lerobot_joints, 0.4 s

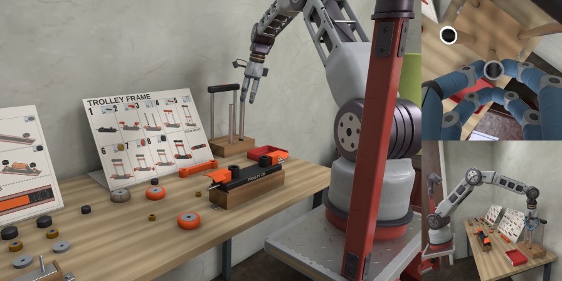R joints 29 39 72 12 64 20, 925 -297 220, 17 12 -98, 58 -81 0, 12, tips 18 -12 145, 18 16 145, -18 3 145, -18 -5 145. Torso joints 343. Base. Camera 55 660 426, 72 -63 -28, -66 -75 0
{"j1.pos": 29.4, "j2.pos": 39.4, "j3.pos": 72.0, "j4.pos": 11.9, "j5.pos": 64.1, "j6.pos": 20.1, "grip.pos": 9, "thumb_x.pos": 18.0, "thumb_y.pos": -11.5, "thumb_z.pos": 144.7, "index_x.pos": 18.4, "index_y.pos": 16.2, "index_z.pos": 145.4, "middle_x.pos": -18.4, "middle_y.pos": 3.5, "middle_z.pos": 145.1, "ring_x.pos": -18.4, "ring_y.pos": -5.0, "ring_z.pos": 144.9, "t1.pos": 343.4, "forward.pos": 0.0, "left.pos": 0.0, "turn_left.pos": 0.0}

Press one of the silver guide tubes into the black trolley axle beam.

{"j1.pos": 29.4, "j2.pos": 36.4, "j3.pos": 71.3, "j4.pos": 11.5, "j5.pos": 67.3, "j6.pos": 21.9, "grip.pos": 0, "thumb_x.pos": 18.5, "thumb_y.pos": 26.7, "thumb_z.pos": 115.4, "index_x.pos": 18.4, "index_y.pos": -37.5, "index_z.pos": 98.0, "middle_x.pos": -18.4, "middle_y.pos": -45.9, "middle_z.pos": 92.6, "ring_x.pos": -18.4, "ring_y.pos": 43.9, "ring_z.pos": 94.1, "t1.pos": 343.4, "forward.pos": 0.0, "left.pos": 0.0, "turn_left.pos": 0.0}
